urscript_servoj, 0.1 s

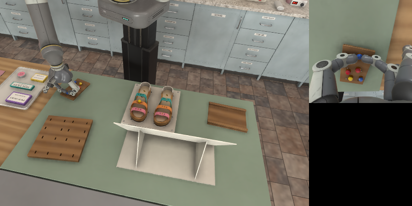R joints 14 59 -1 118 16 3 42, 460 -106 20, 0 0 -100, 26 -97 0, 8, tips 0 -19 158, 30 114 166, 0 12 160, -30 112 168. Torso joints 959. Base. Camera 919 664 847, -59 -30 -75, -51 86 6
servoj([0.2517, 1.0377, -0.0117, 2.0527, 0.2810, 0.0588, 0.7408])
rq_move(241)
set_thumb([0.000, -0.019, 0.158])
set_index([0.030, 0.114, 0.166])
set_middle([0.000, 0.012, 0.160])
set_ring([-0.030, 0.112, 0.168])
set_torso([0.959])
set_base([0.000, 0.000, 0.0000])

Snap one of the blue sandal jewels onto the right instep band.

rq_move(255)
set_thumb([0.000, -0.013, 0.155])
set_index([0.030, 0.106, 0.171])
set_middle([0.000, 0.004, 0.157])
set_ring([-0.030, 0.105, 0.172])
set_base([0.000, 0.000, -0.0003])
